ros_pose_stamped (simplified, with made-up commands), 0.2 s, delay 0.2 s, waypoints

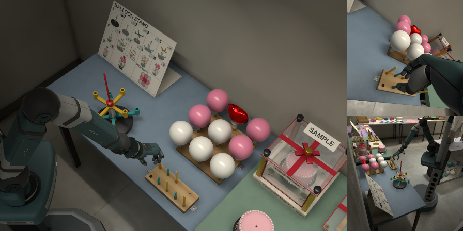R 496 166 162, -1 -7 -100, 91 41 -4, 22, tips 16 28 124, 21 65 125, 4 66 125. Base. Camera 574 -633 1597, 1 58 -82, 100 -1 1
pose: {position: {x: 0.4957, y: 0.1661, z: 0.1624}, orientation: {x: 0.544, y: 0.838, z: -0.031, w: 0.014}}
gripper: {position: 0.0225}
thumb: {thumb_x: 0.0155, thumb_y: 0.0280, thumb_z: 0.1240}
index: {index_x: 0.0214, index_y: 0.0653, index_z: 0.1249}
middle: {middle_x: 0.0038, middle_y: 0.0656, middle_z: 0.1250}
base: {forward: 0.0000, left: 0.0000, turn_left: 0.000}

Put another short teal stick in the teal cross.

pose: {position: {x: 0.5407, y: 0.1277, z: 0.1566}, orientation: {x: 0.579, y: 0.815, z: -0.034, w: 0.020}}
gripper: {position: 0.0232}
thumb: {thumb_x: 0.0156, thumb_y: 0.0275, thumb_z: 0.1241}
index: {index_x: 0.0215, index_y: 0.0659, index_z: 0.1249}
middle: {middle_x: 0.0038, middle_y: 0.0655, middle_z: 0.1251}
base: {forward: 0.0001, left: 0.0000, turn_left: -0.001}
